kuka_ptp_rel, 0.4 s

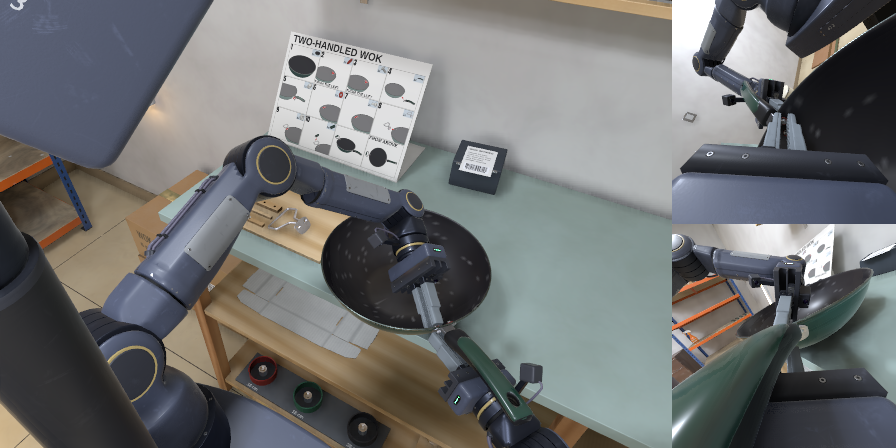R joints 69 64 41 124 67 37 23, 419 -121 68, 51 86 -2, 80 -49 -35, 7. L joints -4 75 17 60 26 90 -5, 439 -97 84, -71 -64 -29, -13 53 -84, 8. Torso joints 526. Base. Camera -63 -209 746, 63 39 -67, 52 -85 0

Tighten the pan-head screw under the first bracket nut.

R: PTP_REL {A1 -4.12, A2 -0.93, A3 -4.28, A4 -3.63, A5 -4.39, A6 7.23, A7 15.47}
R: GRIP(4.5)
L: GRIP(6.4)
